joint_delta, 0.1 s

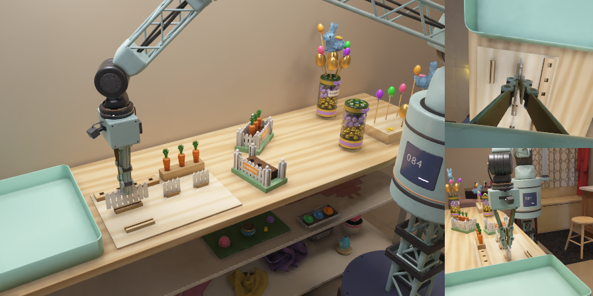R joints 24 64 69 0 46 -23, 931 -393 848, 1 0 -100, -1 -100 0, 3. Torso joints 203. Base. Camera 1193 645 1543, -43 -76 -48, -87 50 0

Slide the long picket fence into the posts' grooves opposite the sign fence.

R504459541500505553497 B500500500
